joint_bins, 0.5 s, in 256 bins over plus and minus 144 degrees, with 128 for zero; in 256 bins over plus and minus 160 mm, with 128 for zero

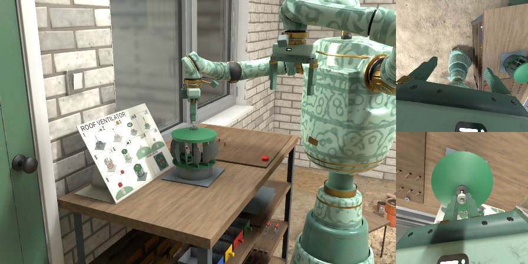R joints 80 31 -65 76 121 -132 101, 556 -221 246, 0 -1 -100, 22 98 -1, 20. L joints 133 50 -105 102 -106 124 -147, 421 260 433, 0 0 -100, 42 -91 0, 110. Torso joints 408. Base. Camera 1010 1202 621, -30 -91 -28, -95 32 0

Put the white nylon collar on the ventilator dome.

127 128 128 129 126 129 128 1 128 128 128 128 128 128 128 255 128 128 128 128
